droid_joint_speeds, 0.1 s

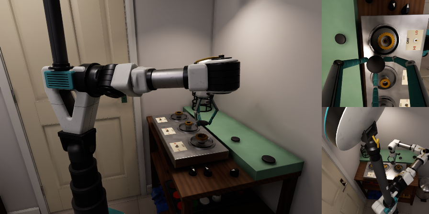R joints 57 99 -56 106 -86 87 97, 369 -511 940, 1 0 -100, -2 100 0, 54, tips 0 -32 199, 29 18 199, -30 18 199. Torso joints 330. Base. Camera -545 -603 1335, 89 32 -32, 33 -94 -3

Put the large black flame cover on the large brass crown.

[0.06, 0.48, -0.38, 0.34, 0.10, -0.35, -0.14, 0.77, 0.000, 0.000, 0.000, 0.000, 0.000, 0.000, 0.000, 0.000, 0.000, 0.002, 0.000, 0.000, 0.00]
